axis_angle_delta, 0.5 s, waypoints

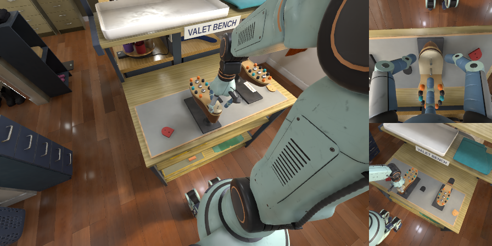R 335 -114 203, 0 1 -100, 53 85 1, 67, tips 0 -41 147, 36 21 147, -36 20 147. Base. Camera 37 181 661, 49 -22 -84, -41 -91 0

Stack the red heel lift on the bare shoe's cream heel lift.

position: -0.2 3.4 2.6; rotation: -0.01 0.01 -1.00 23.2; gripper: 6.3; thumb: 0.0 0.2 0.1; index: -0.1 -0.2 0.0; middle: 0.1 0.0 0.0
base: 0.0 0.0 0.0
